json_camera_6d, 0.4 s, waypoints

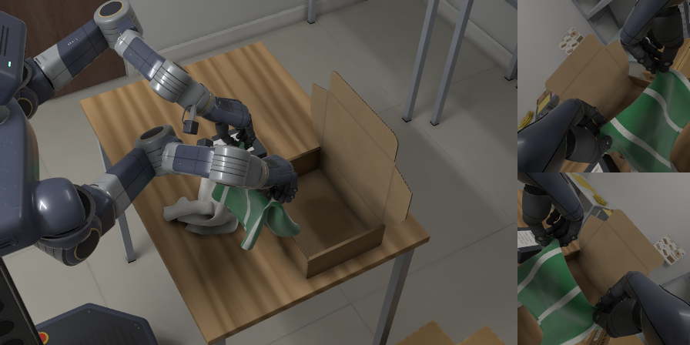R 28 44 1437, 7 64 77, 67 -61 44, 0, tips 18 39 124, 21 54 127, 4 49 125, -12 47 122, -28 49 109. L -50 -62 1536, 7 63 78, -99 15 -3, 1, tips 17 -45 122, 21 -66 124, 3 -55 128, -13 -55 122, -27 -57 109. Base. Camera 1380, 0 -66 -75
{"right": {"position": [0.028, 0.044, 1.437], "rotation": [-0.742, -0.479, 0.468, 0.666, -0.605, 0.436], "gripper": 0.000, "thumb": [0.018, 0.039, 0.124], "index": [0.021, 0.054, 0.127], "middle": [0.004, 0.049, 0.125], "ring": [-0.012, 0.047, 0.122], "little": [-0.028, 0.049, 0.109]}, "left": {"position": [-0.050, -0.062, 1.536], "rotation": [0.138, 0.764, -0.630, -0.988, 0.153, -0.030], "gripper": 0.001, "thumb": [0.017, -0.045, 0.122], "index": [0.021, -0.066, 0.124], "middle": [0.003, -0.055, 0.128], "ring": [-0.013, -0.055, 0.122], "little": [-0.027, -0.057, 0.109]}, "base": [0.000, 0.000, 0.000]}

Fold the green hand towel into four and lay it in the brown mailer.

{"right": {"position": [0.031, 0.051, 1.443], "rotation": [-0.742, -0.480, 0.468, 0.666, -0.605, 0.436], "gripper": 0.001, "thumb": [0.018, 0.064, 0.113], "index": [0.019, 0.035, 0.119], "middle": [0.005, 0.042, 0.121], "ring": [-0.013, 0.048, 0.122], "little": [-0.028, 0.050, 0.109]}, "left": {"position": [-0.047, -0.055, 1.541], "rotation": [0.139, 0.764, -0.631, -0.988, 0.154, -0.031], "gripper": 0.000, "thumb": [0.018, -0.063, 0.113], "index": [0.020, -0.060, 0.122], "middle": [0.005, -0.042, 0.122], "ring": [-0.013, -0.055, 0.122], "little": [-0.027, -0.057, 0.109]}, "base": [0.000, 0.000, 0.000]}
